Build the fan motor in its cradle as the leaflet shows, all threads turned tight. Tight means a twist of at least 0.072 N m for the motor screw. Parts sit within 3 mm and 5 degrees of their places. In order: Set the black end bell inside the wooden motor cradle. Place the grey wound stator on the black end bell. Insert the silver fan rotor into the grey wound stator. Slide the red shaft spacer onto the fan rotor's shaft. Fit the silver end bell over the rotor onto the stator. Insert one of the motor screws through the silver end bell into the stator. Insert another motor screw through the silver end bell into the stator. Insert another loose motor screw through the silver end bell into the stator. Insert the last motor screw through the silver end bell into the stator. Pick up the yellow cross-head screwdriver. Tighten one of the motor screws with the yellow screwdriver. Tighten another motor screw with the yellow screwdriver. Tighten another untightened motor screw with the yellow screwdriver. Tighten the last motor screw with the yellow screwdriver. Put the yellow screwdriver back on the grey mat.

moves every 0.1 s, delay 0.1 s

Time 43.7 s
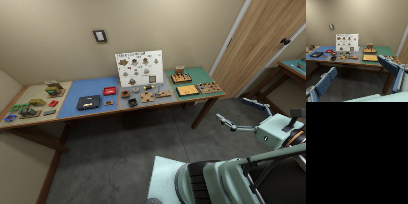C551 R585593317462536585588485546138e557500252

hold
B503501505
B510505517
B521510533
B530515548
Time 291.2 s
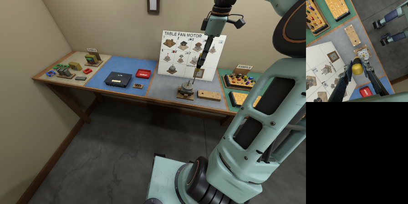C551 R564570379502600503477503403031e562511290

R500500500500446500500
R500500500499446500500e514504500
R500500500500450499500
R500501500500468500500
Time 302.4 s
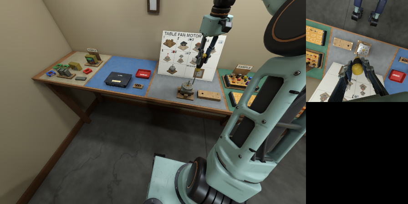C551 R565571379503600501414503449031e559510291

R500499500500447500500
R500499500500447499500
R500500500500446499500
R500500499500446499500e512503499
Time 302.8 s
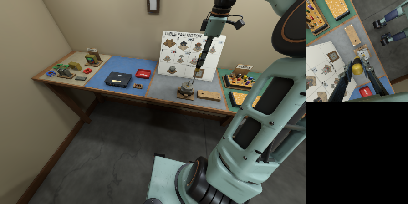C551 R565571379502600503477503403031e562510290

R500500500500446500500
R500500500499446500500
R500500500500450499500
R500501500500469499500
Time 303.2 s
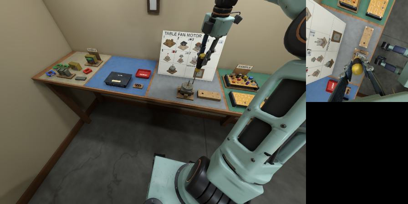C551 R564570379501600503554502416031e567512290

R500503500500489500500
R500504500
R500504500500504500500
R500503500500523500500
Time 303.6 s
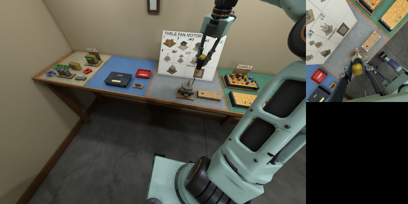C551 R565571379501600504568502427031e567512290

R500503501500543501500
R500503500500553501500
R500502500500556500500
R499502501500557500500
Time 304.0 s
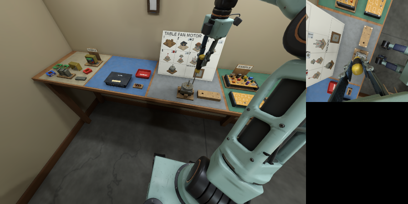C551 R565572379501600503513503401031e563511290

R500502501500557500500
R500502501500556501500
R500502500501556500500
R500502500501556500500
